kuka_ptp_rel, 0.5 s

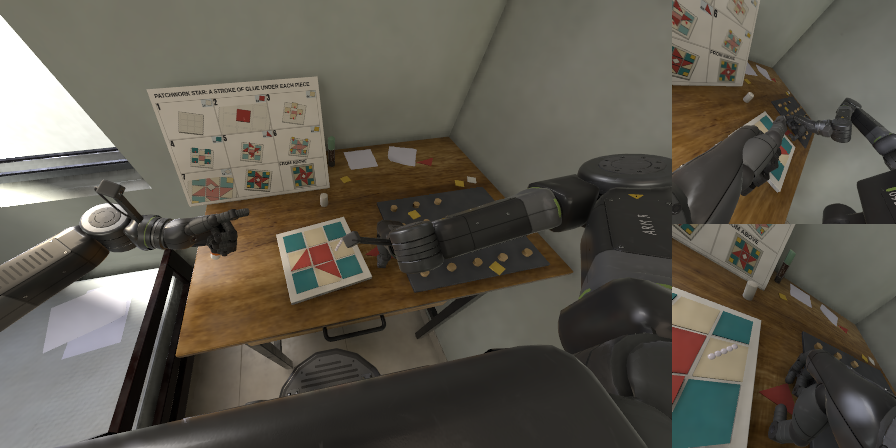R joints 84 51 -110 141 32 -88 113, 340 -174 975, 1 5 -100, 97 -26 0, 18, tips 16 23 106, 17 69 107, 6 44 75, -10 40 66, -22 39 59. L joints 49 66 -62 109 147 -59 8, 312 130 1109, -71 -69 -17, -71 68 20, 0, tips 54 -100 78, 23 -47 56, 6 -37 54, -12 -35 50, -28 -38 62. Torso joints 390. Base. Head -10 52. Camera 65 -12 1475, 61 -11 -79, -17 -98 0

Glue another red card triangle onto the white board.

R: PTP_REL {A1 1.89, A2 0.64, A3 1.86, A4 1.38, A5 3.19, A6 -1.08, A7 -0.93}
R: GRIP(2.9)
R: SET_thumb({thumb_x 0.8, thumb_y 2.8, thumb_z -1.0})
R: SET_index({index_x 1.2, index_y -2.2, index_z -0.7})
R: SET_middle({middle_x 0.0, middle_y 0.0, middle_z -3.3})
R: SET_ring({ring_x 0.0, ring_y 0.0, ring_z -3.0})
R: SET_little({little_x 0.9, little_y 0.0, little_z -2.9})
